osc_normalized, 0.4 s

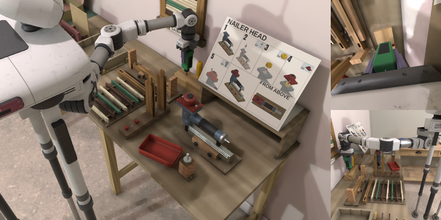R 874 121 174, 1 -1 -100, 100 6 1, 42. Base. Camera -31 -832 1110, 44 55 -70, 78 -62 0

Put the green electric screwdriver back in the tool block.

[0.000, 0.000, 0.000, 0.000, 0.000, 0.000, -0.04, 0.000, 0.000, 0.000]
